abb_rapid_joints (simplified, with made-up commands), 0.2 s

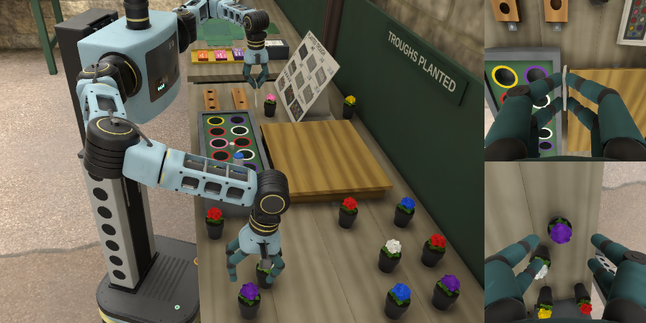R joints 98 60 -113 77 -84 83 -5, 494 -423 151, -13 -5 -99, -93 -35 14, 62, tips 19 -39 131, 19 39 131, -19 39 131, -19 -39 131. L joints 91 100 -87 142 -89 92 65, 305 337 228, 3 3 -100, 92 40 4, 0, tips 18 6 130, 19 -8 130, -19 -7 131, -19 7 131. Torso joints 744. Base. Camera 620 -992 862, -21 78 -59, 96 28 2
T_ROB_R: MoveAbsJ [97.7,60.4,-112.6,77.2,-83.7,83.2,-5.5], v10, fine, tool0;
T_ROB_R: g_MoveTo 62.2;
T_ROB_R: Set_thumb [18.6,-39.0,130.8];
T_ROB_R: Set_index [18.6,39.4,131.0];
T_ROB_R: Set_middle [-18.6,38.9,131.0];
T_ROB_R: Set_ring [-18.6,-39.0,131.0];
T_ROB_L: MoveAbsJ [90.9,100.1,-86.8,141.8,-89.5,92.4,65.1], v10, fine, tool0;
T_ROB_L: g_MoveTo 0.0;
T_ROB_L: Set_thumb [18.5,5.6,129.9];
T_ROB_L: Set_index [18.6,-8.1,130.4];
T_ROB_L: Set_middle [-18.6,-7.0,130.7];
T_ROB_L: Set_ring [-18.6,6.7,130.8];
Set_torso [743.7];
Set_base [0.0,0.0,0.0];

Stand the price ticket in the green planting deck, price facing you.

T_ROB_R: MoveAbsJ [97.8,60.4,-112.6,77.2,-83.7,83.2,-5.5], v10, fine, tool0;
T_ROB_R: Set_thumb [18.6,-38.5,130.2];
T_ROB_R: Set_index [18.6,38.6,131.2];
T_ROB_R: Set_middle [-18.6,38.3,131.2];
T_ROB_R: Set_ring [-18.6,-38.3,131.2];
T_ROB_L: MoveAbsJ [90.2,82.7,-85.3,142.0,-88.2,92.8,82.6], v400, fine, tool0;
T_ROB_L: Set_thumb [18.4,-12.3,119.9];
T_ROB_L: Set_index [18.6,19.8,112.2];
T_ROB_L: Set_middle [-18.6,22.1,111.3];
T_ROB_L: Set_ring [-18.6,-22.4,111.5];
Set_base [0.0,-0.3,0.0];
